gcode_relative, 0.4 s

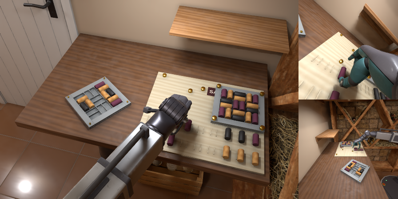R 663 -382 925, 11 -2 -99, 95 -29 12, 39, tips 15 8 122, 15 87 123, 6 36 87, -9 31 78, -18 32 71. Base. Camera 42 -300 1725, 66 1 -75, 1 -100 0

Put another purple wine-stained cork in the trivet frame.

G91 G1 X-2.9 Y-9.0 Z-5.6 A-0.2 B-0.3 C1.7 S39.2
